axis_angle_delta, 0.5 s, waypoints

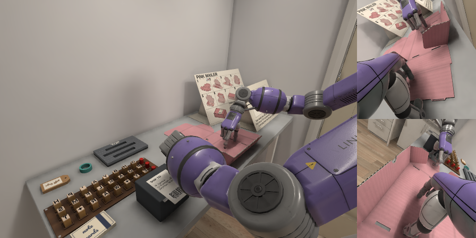R 505 -96 17, -4 0 -100, 2 100 0, 45, tips 15 6 125, 14 89 126, 6 44 73, -10 40 65. L 517 171 0, 6 -12 -99, -38 91 -13, 28, tips 15 -17 107, 16 -77 108, 6 -44 74, -10 -40 66. Base. Camera 177 614 449, 62 -68 -39, -73 -68 1

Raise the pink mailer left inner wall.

right position: -0.3 -0.3 -1.4; rotation: -0.25 0.93 0.27 0.8; gripper: 5.2; thumb: -0.1 -0.5 -0.1; index: 0.1 0.4 0.0; middle: 0.0 0.0 -0.1; ring: 0.0 0.0 0.0
left position: 0.0 -0.6 0.4; rotation: -0.92 0.28 -0.26 0.8; gripper: 2.7; thumb: 0.3 -0.1 -0.1; index: 0.0 -0.1 0.0; middle: 0.0 0.0 0.0; ring: 0.0 0.0 0.0
base: 0.0 0.0 0.0
